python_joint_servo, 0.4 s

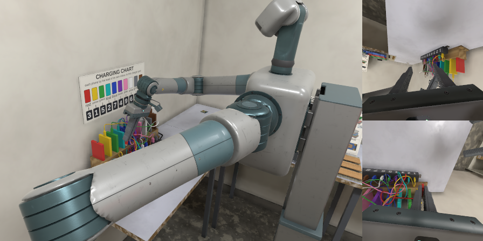R joints 75 16 -77 100 -115 83 -99, 627 69 194, 25 26 -93, -3 97 26, 7. L joints 87 74 -123 133 -125 3 25, 467 177 183, 37 -81 -46, 81 52 -25, 69. Torso joints 766. Base. Camera -48 805 733, 44 -80 -41, -86 -50 6
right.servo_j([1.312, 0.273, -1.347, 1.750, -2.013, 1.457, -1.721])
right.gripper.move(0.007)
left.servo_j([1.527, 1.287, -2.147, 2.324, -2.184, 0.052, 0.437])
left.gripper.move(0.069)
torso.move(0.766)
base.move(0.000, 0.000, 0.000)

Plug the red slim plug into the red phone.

right.servo_j([1.406, 0.105, -1.434, 1.612, -2.121, 1.554, -1.673])
right.gripper.move(0.000)
left.servo_j([1.131, 1.455, -1.788, 2.380, -2.273, 0.018, 0.466])
